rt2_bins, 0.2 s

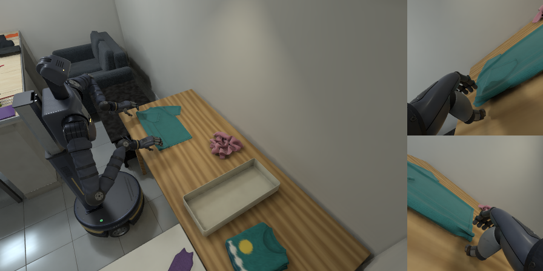R 442 -202 844, 48 4 -88, 87 7 48, 52, tips 15 13 124, 21 80 125, 4 81 125, -12 81 122, -27 82 109. L 410 226 841, 48 4 -87, -87 -8 -49, 52, tips 15 -13 125, 21 -81 125, 4 -80 125, -13 -81 122, -27 -83 109. Base. Camera 265 -1228 1896, 33 64 -69, 89 -46 0

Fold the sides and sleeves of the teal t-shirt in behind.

0 128 128 138 128 128 128 115 128 128 128 128 128 128 128 128 128 128 128 128 128 128 128 128 128 138 128 128 128 116 128 128 128 128 128 128 128 128 128 128 128 128 128 128 128 128 128 128
